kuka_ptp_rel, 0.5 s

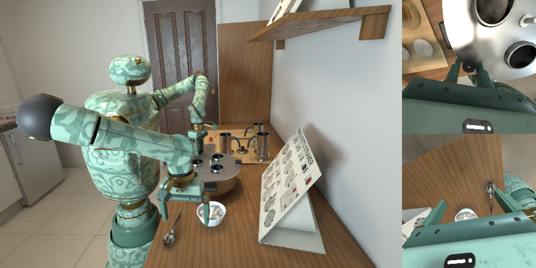R joints 6 118 -11 124 -94 74 -76, 364 -421 961, 0 0 -100, -99 10 0, 110. L joints 125 22 -115 126 -100 76 -130, 357 71 945, -1 0 -100, -42 -91 1, 36. Torso joints 277. Base. Camera 474 -916 1388, -10 94 -33, 99 8 -6

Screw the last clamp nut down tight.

R: PTP_REL {A1 0.31, A2 0.09, A3 -0.12, A4 0.07, A5 0.11, A6 0.09, A7 -0.09}
L: PTP_REL {A1 -2.21, A2 0.88, A3 2.57, A4 0.22, A5 -2.58, A6 3.25, A7 61.61}
SET_torso({t1 -0.9})
